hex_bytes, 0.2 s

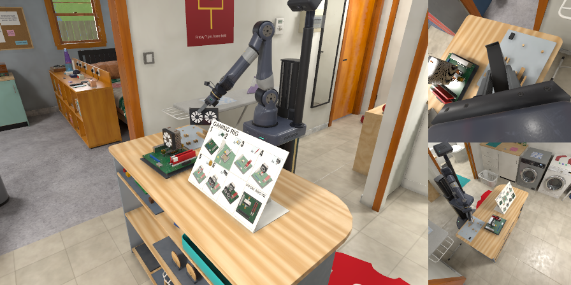R -90 483 1513, -69 72 5, 16 9 98, 30. Base. Camera 666, -1 42 91, 100 2 0

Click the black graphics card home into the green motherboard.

8227A57C89317FB6B0FF4800800800
